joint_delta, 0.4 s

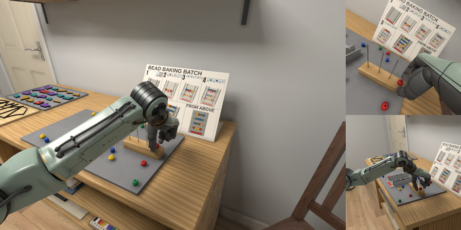R joints 35 12 100 23 -80 -20, 580 -221 828, 4 17 -98, 99 -17 1, 18, tips 20 30 149, 20 82 150, 8 52 86, -14 48 79. Torso joints 636. Base. Camera 90 -430 1208, 85 27 -45, 30 -95 1

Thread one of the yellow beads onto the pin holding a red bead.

R541490548519450481502t500500500i500502500m499500504r500500500 B500500500
